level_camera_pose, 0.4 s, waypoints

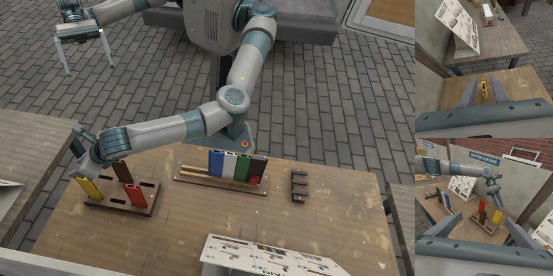R -388 561 727, 35 46 -81, -91 -4 -42, 128. L -400 717 428, -69 71 14, 19 -1 98, 38. Base. Camera 955, 1 79 61, 100 -1 0
R403640432535546419409496458128 L400679357431571514519499598038 B500500500

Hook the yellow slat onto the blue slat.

L394685356430571513518500598038 B500499500
